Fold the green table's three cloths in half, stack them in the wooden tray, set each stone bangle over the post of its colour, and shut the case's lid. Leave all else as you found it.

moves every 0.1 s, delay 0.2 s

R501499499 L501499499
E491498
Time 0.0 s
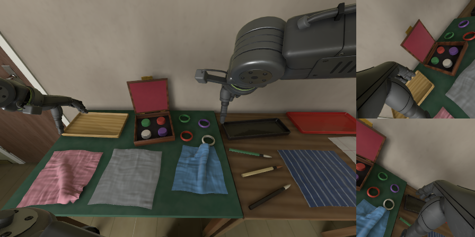C544 R531560327500600500525500597081t513490603i518589604m503590605r489590602l476588586e589501264 L412578332500600500474500403080t513510603i518411604m503410605r489410602l476412586e382518241 E515543

E470495
R501500498 E447492
E439491
E452493
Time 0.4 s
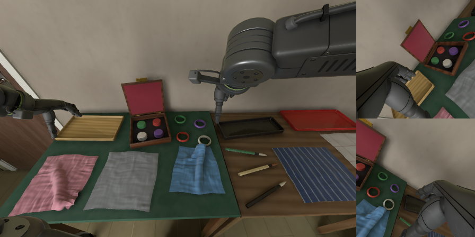C543 R524560329500600500519500598081t513490603i518589604m503590605r489590602l476588586e586501270 L406578326500600500481500402080t513510603i518411604m503410605r489410602l476412586e381518233 E511543

hold
hold
hold
hold
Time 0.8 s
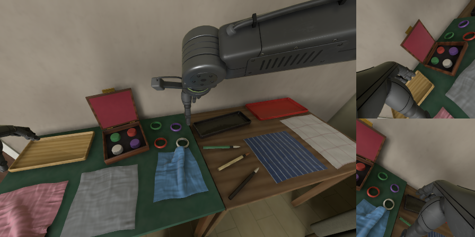C542 R505561331500600500500500600081t513490603i518589604m503590605r489590602l476588586e577501286 L389579306500600500500500400080t513510603i518411604m503410605r489410602l476412586e383519210 E500541

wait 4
Li501500500r500513501l500504502
Li502500500m501500500r500537494l502524506
Lm502500500r502553471l505549493
Lr502542456l506551470
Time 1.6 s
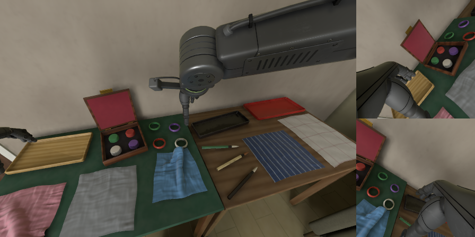C541 R504561331500600500499500600081t513490603i518589604m503590605r489590602l476588586e577501286 L388579305500600500501500400080t513510603i518411604m503410605r489417603l476415587e383519209 E500541

Lr502521463l504531460
Ll502509471
Ll500498489
Lr500500498l501500497
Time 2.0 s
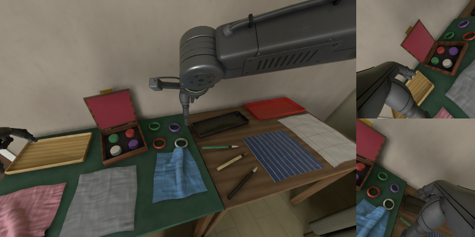C541 R504561331500600500499500600081t513490603i518589604m503590605r489590602l476588586e577501286 L388579305500600500501500400080t513510603i520411604m505410605r491466561l482469558e383519209 E500541

Lr500500498
Ri501500500r500487501l500496502 Ll500500498
Ri502500500m501500500r500463494l502476506 Lr500500498
Rm502500500r502447471l505451493
Rr502458456l506449470
Rr502481462l504469460 Lr500499499
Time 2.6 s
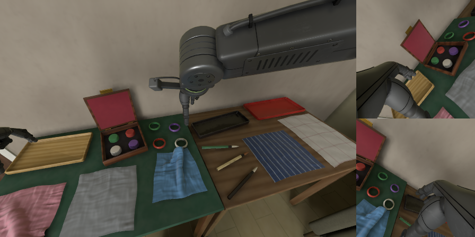C541 R504561331500600500499500600081t513490603i519589604m503590605r489575603l477581589e577501286 L388579305500600500501500400080t513511603i520411604m505410605r491467557l482467551e383519209 E500541

Rr501496481l502491471
Rr500499496l500502489
Rr500500498l501500498
Rr500500498l500500498 B494495504
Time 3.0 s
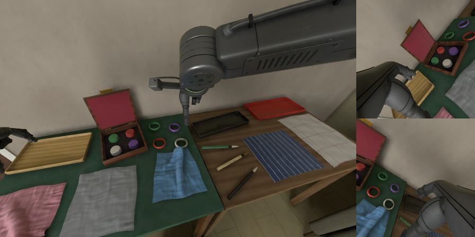C541 R504561331500600500499500600081t513489603i520589604m505590605r491534559l482532554e577501286 L388579305500600500501500400080t513511603i520411604m505410605r491466556l482467550e383519209 E500541

B484485510
Rr500500498 B475476516
B472473518
Rl500501499 B477478515
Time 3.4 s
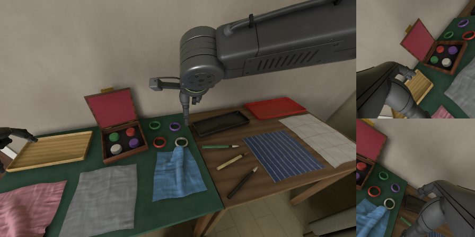C542 R505561331501600499499501600081t513489603i520589604m505590605r492534557l482532551e579501284 L389580305501600499501499400080t513511603i520411604m505410605r491466556l482467550e385519207 E500541

Rr500500499 B488489507
hold
hold
hold
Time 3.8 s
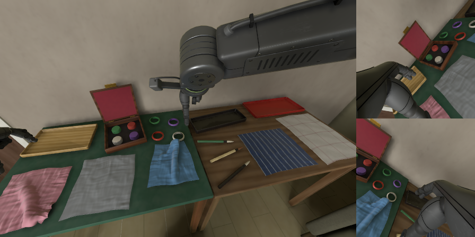C541 R504560332499600501499499600081t513489603i520589604m505590605r492534556l482533550e574502289 L388578306499600501501501400080t513511603i520411604m505410605r491466556l482467550e380519213 E500541

hold
hold
hold
hold
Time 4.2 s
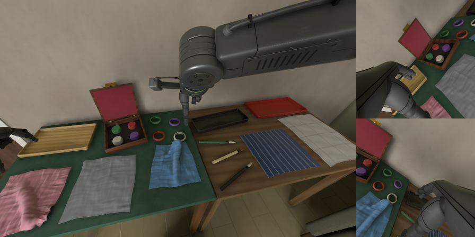C542 R505561331500600500499500600081t513489603i520589604m505590605r492534555l482533550e578501285 L389580305500600499501499400080t513511603i520411604m505410605r491466556l482467550e384519208 E500541

hold
hold
hold
L502498497
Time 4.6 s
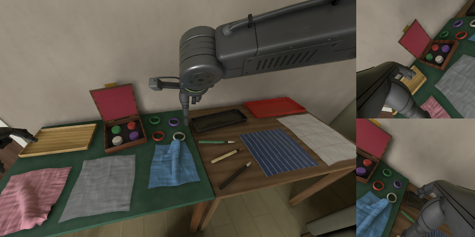C541 R504561331500600500499500600081t513489603i520589604m505590605r492534555l482533550e577501286 L388579306500600500501500400080t513511603i520411604m505410605r491466556l482467550e383519210 E500541

hold
hold
R502505500t500505501i500492501m500495500 L507503502t500495501i500508501m500505500
R505511500t500510501i500487501m500489500 L516507505t500490501i500513501m500511500
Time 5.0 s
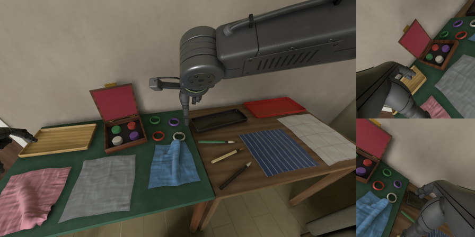C541 R504561331500600500499500600081t513489603i520589604m505590605r492534555l482533550e577501286 L388579305500600500501500400080t513511603i520411604m505410605r491466556l482467550e383519209 E500541

R510521501t500511501i500486501m500488500 L530514510t500489501i500514501m500512500
R514530502t500511500i500496500m500489500 L543521515t500489500i500504500m500511500
R516538503t500505500i500497500m500495500 L553527519t500495500i500503500m500505500
R517542504i500499500m500499500e508516510 L558530521i500501500m500501500
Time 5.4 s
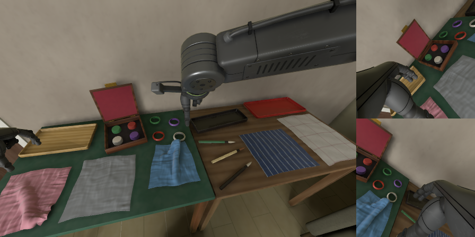C541 R506564332500600500499500600068t513498604i520577605m505580605r492534555l482533550e578503287 L392581307500600500501500400068t513502604i520423605m505420605r491466556l482467550e383518212 E500541

R517544504501500500500t500511500i500492500m500495500r500500499l500500499e507517510 L560531522t500489500i500508500m500505500r500500499l500500499
R517544503t500502500i500499500m500498500r501500500l501500500e507517510 L560530522502501499500t500498500i500501500m500502500e471577558
R516540502t500508500i500497500m500496500r500500499 L554527520t500492500i500503500m500504500e475613555
R514535502t500496500i500503500m500501500r500500501l500500501 L545523517502499499500t500504500i500497500m500499500e489637549
